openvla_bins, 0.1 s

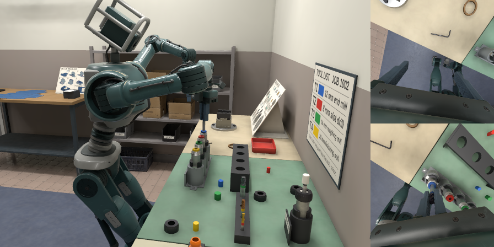R 80 -25 1255, 0 96 27, 63 21 -74, 11. L 17 -136 1512, 0 96 27, 3 27 -96, 110. Base. Camera 512, 0 -96 -27

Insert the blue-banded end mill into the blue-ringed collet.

128 130 129 128 128 128 0 128 128 128 128 128 128 255 128 128 128
